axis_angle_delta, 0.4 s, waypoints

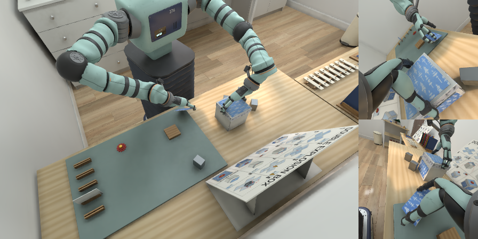R 378 -146 57, -24 29 -93, 77 64 0, 81, tips 13 -6 105, 17 80 107, 4 96 102. L 559 2 95, -1 0 -100, 17 98 0, 81, tips 13 23 96, 17 -101 97, 3 -100 99. Base. Camera 850 -495 740, -49 34 -80, 63 77 -7

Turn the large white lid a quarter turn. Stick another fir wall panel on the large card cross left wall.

right position: 0.2 -0.4 -0.3; rotation: -0.34 -0.28 0.90 27.8; gripper: 7.6; thumb: 0.0 0.5 0.1; index: 0.0 0.4 -0.1; middle: 0.0 -0.2 0.0
left position: 0.0 0.0 -0.1; gripper: 8.1; thumb: 0.0 0.0 0.0; index: 0.0 0.3 0.1; middle: 0.0 0.1 0.0
base: 0.0 0.0 0.0
